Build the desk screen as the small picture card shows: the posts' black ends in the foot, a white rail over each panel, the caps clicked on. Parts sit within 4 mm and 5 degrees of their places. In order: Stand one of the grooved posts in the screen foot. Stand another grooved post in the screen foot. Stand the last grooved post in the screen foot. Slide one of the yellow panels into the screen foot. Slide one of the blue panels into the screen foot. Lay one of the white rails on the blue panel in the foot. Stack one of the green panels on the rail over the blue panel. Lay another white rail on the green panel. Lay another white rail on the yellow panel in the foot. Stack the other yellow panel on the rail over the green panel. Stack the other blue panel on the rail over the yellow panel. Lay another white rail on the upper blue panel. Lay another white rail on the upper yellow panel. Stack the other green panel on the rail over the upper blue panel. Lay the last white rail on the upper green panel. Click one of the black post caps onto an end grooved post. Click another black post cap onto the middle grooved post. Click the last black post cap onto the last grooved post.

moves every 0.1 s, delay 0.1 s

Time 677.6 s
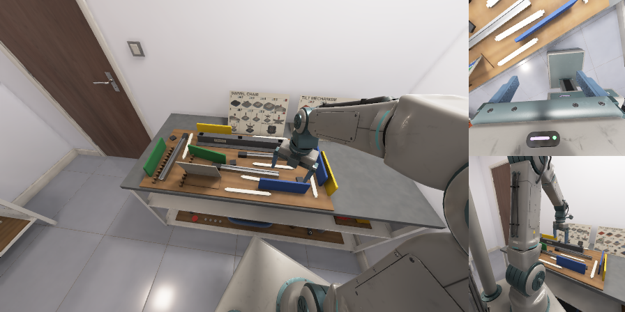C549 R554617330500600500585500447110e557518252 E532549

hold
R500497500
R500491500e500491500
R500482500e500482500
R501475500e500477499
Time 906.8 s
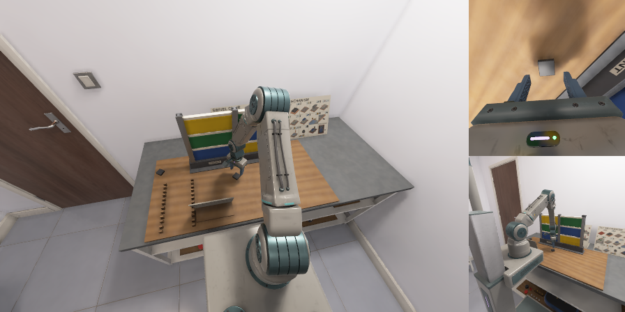C549 R507693384501600499421501561062e530559347 E489549

R500511499
R500520499
R500525499500499501500
R500525499
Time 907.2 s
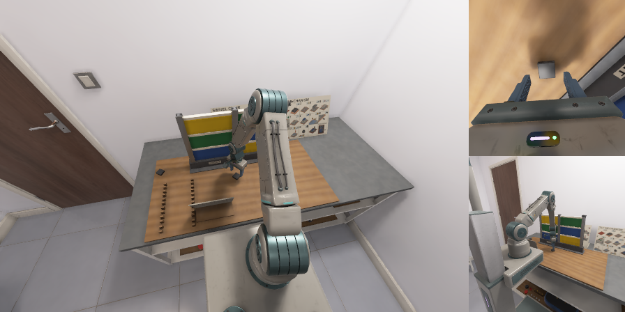C549 R507699384501600499420501561062e528564350 E489549

R501520500
R500513500
R500508500
hold
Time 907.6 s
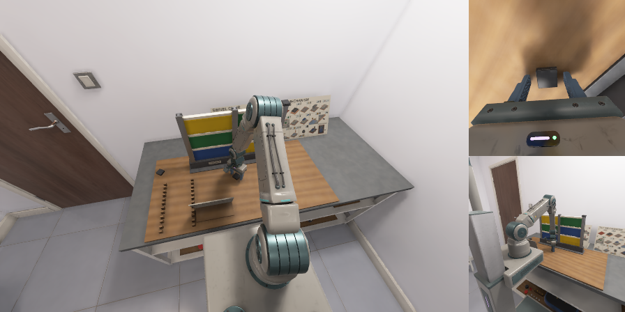C549 R508706384500600499420500560062e527569352 E489549

hold
hold
R499500500500500500460
R499500500500500500460
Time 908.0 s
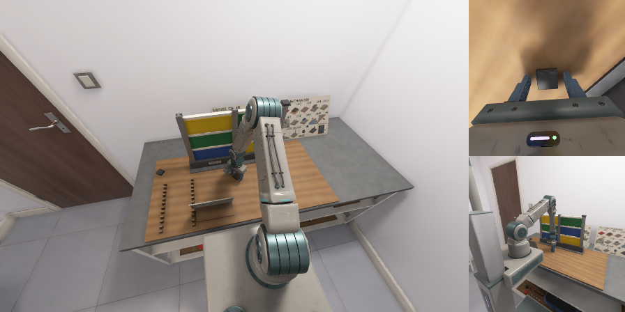C549 R508707384500600500420500560060e527569353 E489549

R500500500500500500460
R500500500500500500490
R500500500500500500490
R500500500500500500490
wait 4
R500496500
R500490500
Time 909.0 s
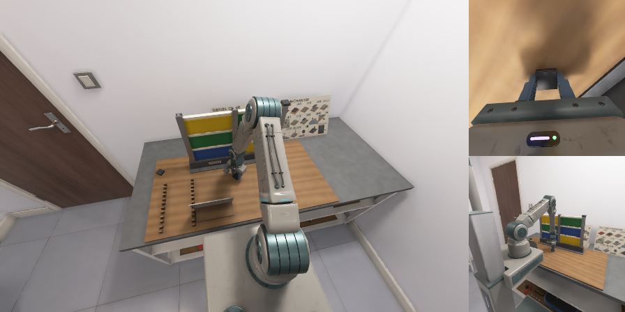C549 R507707384500600499420500560037e527569352 E489549

R500480500
R500472500
R501461500
R501452500e508466477
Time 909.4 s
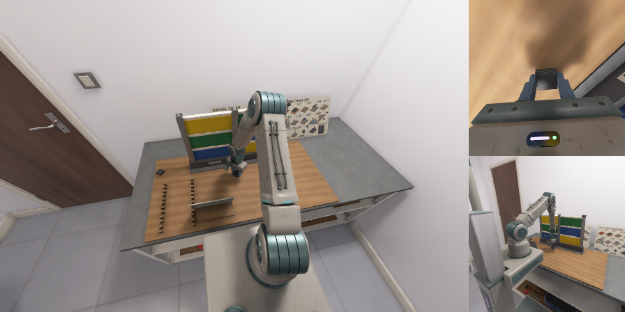C549 R507696384500600500420500560037e530560348 E489549

R500446500
R499443500
R500442500
R501442500
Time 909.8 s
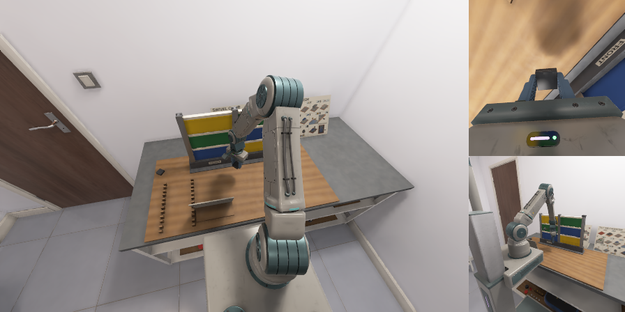C549 R507672383500600500420500560037e534545336 E489549

R500443500
R500443500
R500443500500501500500
R500443501500502500500
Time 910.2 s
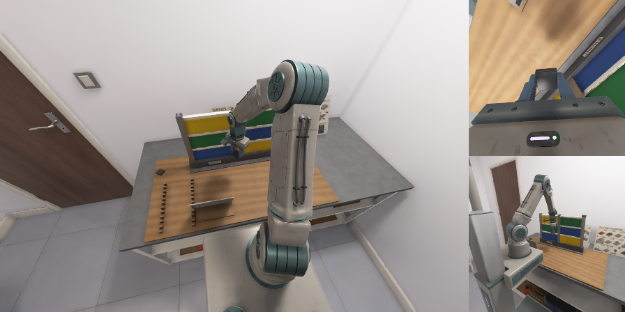C549 R507648383500600500420500560037e537534323 E489549

R500443506500506500500
R499444510499511500500
R498445515499515500500
R498446518499517500500
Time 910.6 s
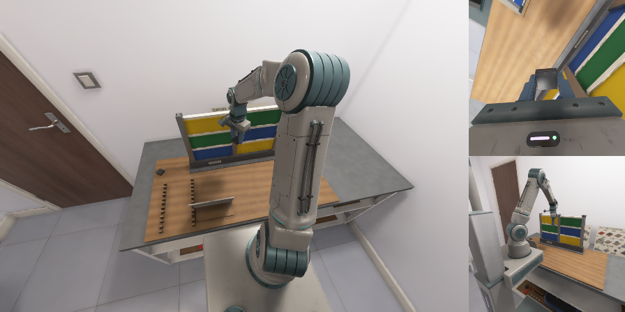C549 R507625387500600499429500571037e537528314 E489549

R499448523499517501500
R498450526499517501500
R498455530499517501500
R497462532500517500500
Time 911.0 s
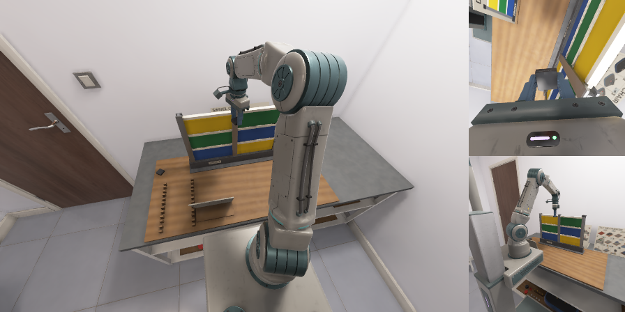C549 R506604397498600498449500586037e535530317 E489549

R497473534500516500500
R497484534500516499500
R497495532500515499500
R497503528500513499500
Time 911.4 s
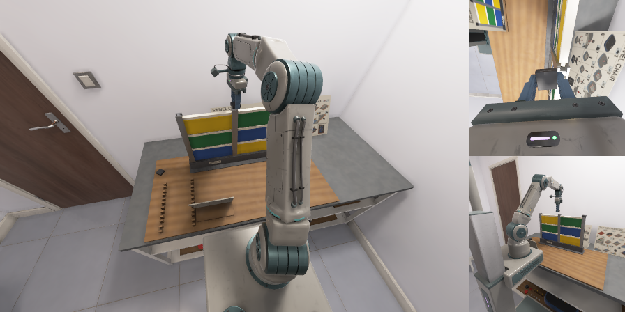C549 R504595410498600498469501595037e532538328 E489549

R498509520501510500500
R499512514501507500500
R500512506
R500510502
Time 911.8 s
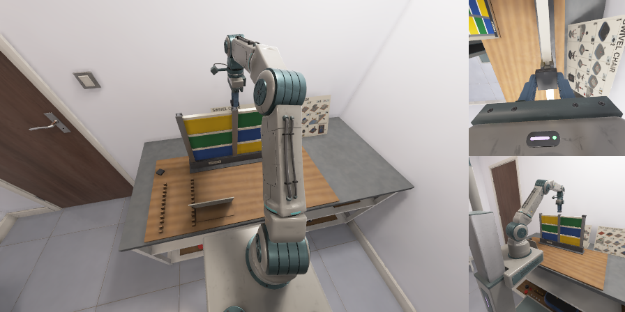C549 R503599417499600499479501598037e530543333 E489549

R500506500
hold
hold
R500503500
R499506499
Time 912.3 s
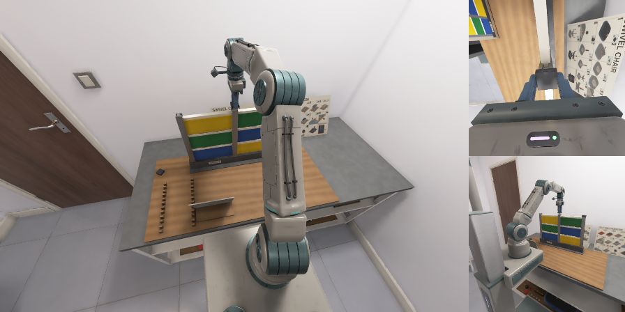C549 R503601417499600499479500598037e530543333 E489549

R500508499
R500508500
R500508500
R500508500
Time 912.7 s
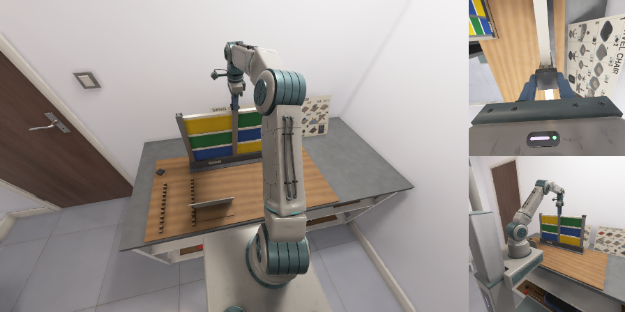C549 R503604416499600499479500598037e531543333 E489549

R500507500
R500507500
R500509500
R500511500
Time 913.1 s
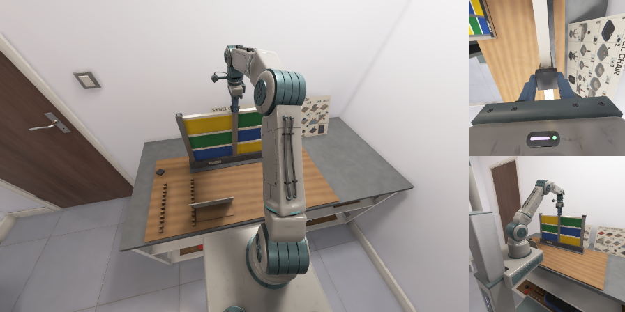C549 R503606417499600500479500598037e530543334 E489549

R500514500
R500515501
R500516501
R500515501
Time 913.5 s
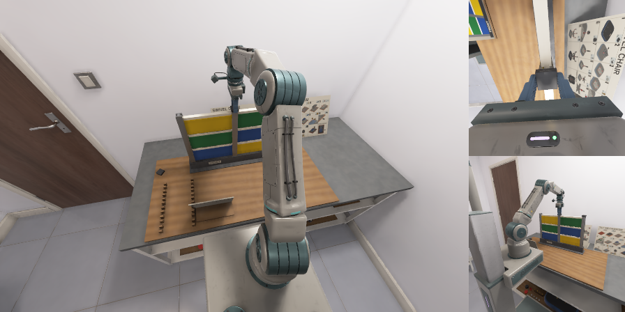C549 R503606417499600501479499598037e531542334 E489549

R500510501
R500505501
R500501501
R500497500
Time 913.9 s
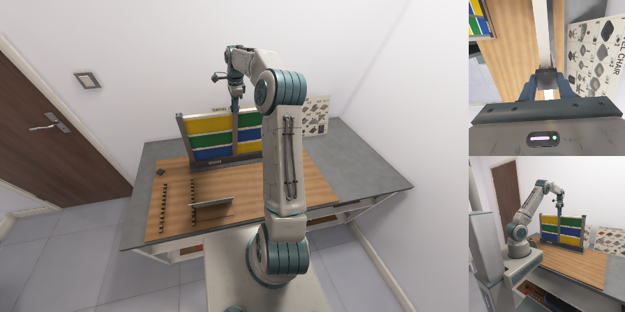C549 R503606417498600500479500598037e531542333 E489549

R500496499
hold
hold
hold
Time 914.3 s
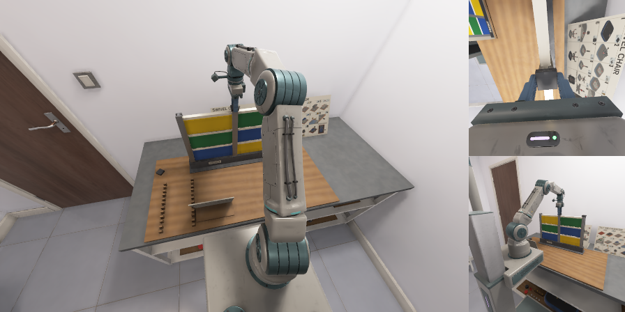C549 R503606416499600500479500598037e531542333 E489549

R500500500
R500502499499500500519
R500503499
hold
hold
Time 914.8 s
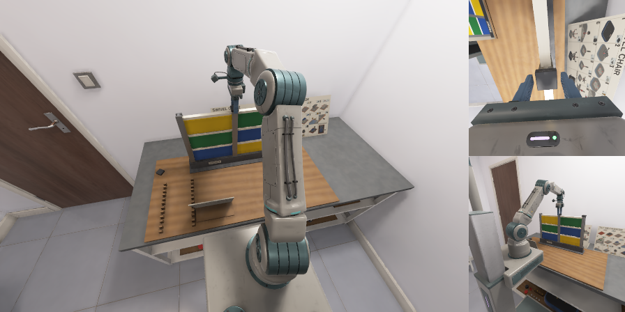C549 R503606416499600499479500598056e531543333 E489549

R500499500
R500495500
R500489500
R500481500
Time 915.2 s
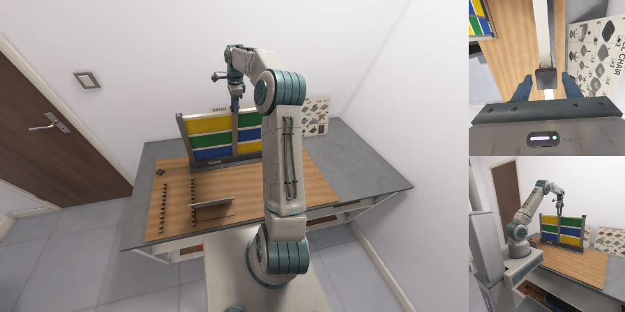C549 R503605416499600499479501598056e530543333 E489549

R499476500
R496478497
R491485493500500501500
R480493486499500503500
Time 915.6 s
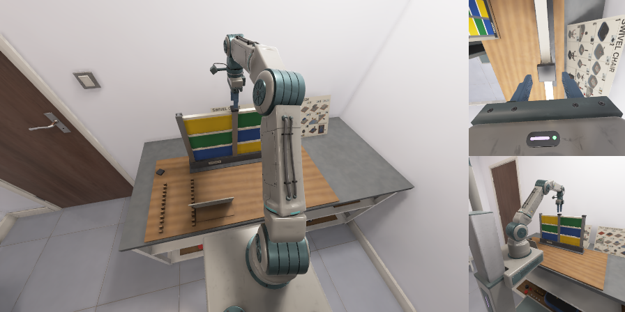C549 R502596416498600499479501598056e530542332 E489549

R470498479499500504500
R460505473499500505500
R455509470499500505506
R453512469499500506500
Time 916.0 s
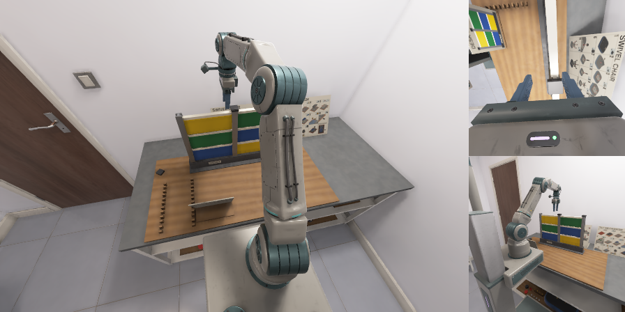C549 R489597406493600498479501598057e527537326 E489549

R453514469499500506500
R454517470499501506500
R454519470499501505500
R454522473499502505500
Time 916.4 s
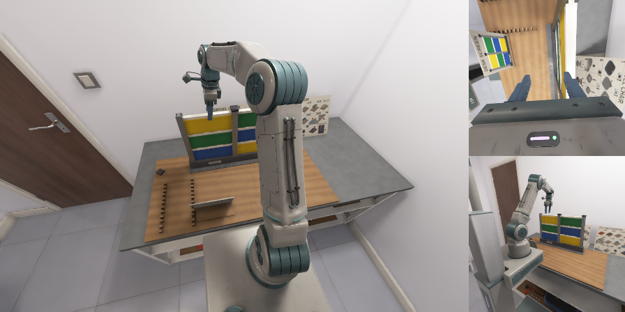C549 R470603394485599497480500598062e523533321 E489549

R455525475499504505500
R457530478499505504500
R459534482499506503500
R460538485499507503500
